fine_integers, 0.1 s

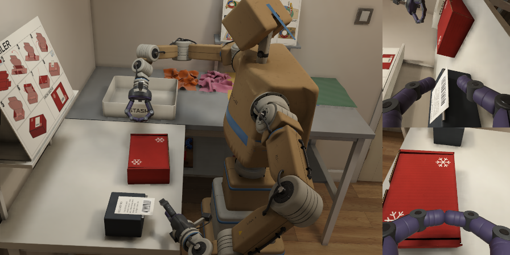R 454 -71 942, 3 77 -64, 100 -1 4, 0, tips 0 -9 130, 0 4 131. L 342 356 892, 41 -89 -18, -37 2 -93, 26, tips 0 22 146, 0 -21 146. Base. Camera 352 1181 1680, -7 -85 -52, -100 5 6
45436,-7097,94207,-16993,-17248,-8432,0,0,-866,13029,0,433,13061,34163,35587,89246,-8926,21978,-19652,2613,0,2174,14635,0,-2099,14641,0,0,0

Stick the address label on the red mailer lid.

45438,-7101,94209,-16992,-17248,-8435,0,0,-760,12942,0,50,12846,35357,35403,88841,-8925,21978,-19652,2629,0,2195,14641,0,-2093,14677,1,1,1
